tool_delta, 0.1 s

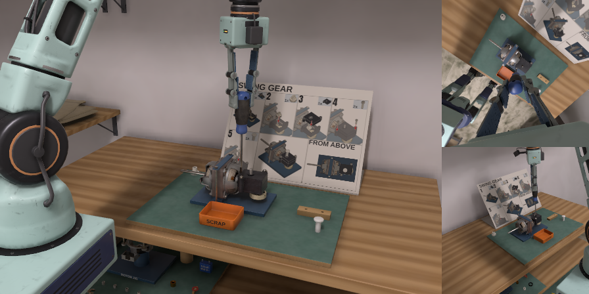R 49 234 992, -2 100 0, 87 2 50, 31. Base. Camera 533, 0 34 94, 100 0 0

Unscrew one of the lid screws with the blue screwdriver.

R500501499499501558471 B500500500
